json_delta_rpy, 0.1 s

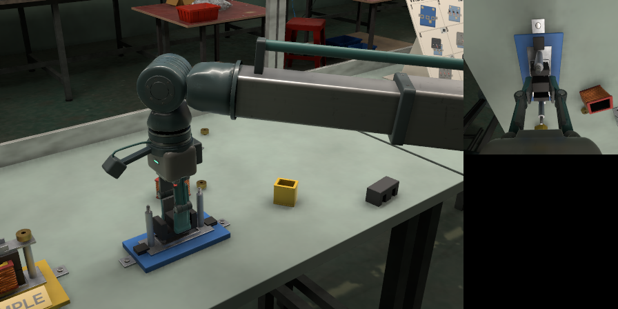R 881 -122 849, 0 0 -100, 58 -81 0, 28. Base. Camera 789 571 1303, 0 -90 -44, -100 0 0

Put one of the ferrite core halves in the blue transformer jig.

{"arm": {"position": {"x": -0.6, "y": 0.0, "z": -1.6}, "grip": 0.00}}
